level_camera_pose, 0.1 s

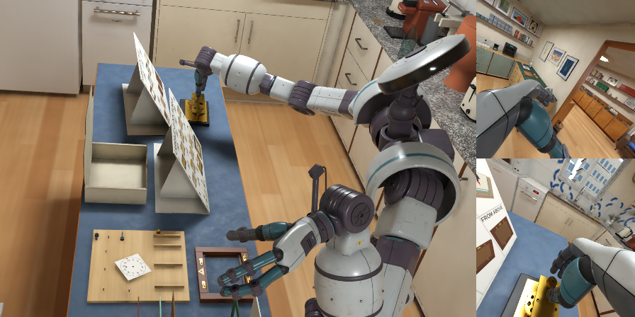R 22 1303 2300, -2 100 5, 12 -5 99, 32, tips 20 30 154, 34 83 155, 9 83 155. L 107 787 776, -90 44 3, 9 11 99, 119, tips 21 14 152, 30 -130 154, 6 -130 154. Base. Camera 1396, 9 58 81, 99 -15 0
R506826825498600505512495599032t500500500i500500500m500500500 L527697444410544503509511599119t500500500i500500500m500500500 B500500500

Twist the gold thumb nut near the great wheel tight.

R506826825498600505512495599030t501502500
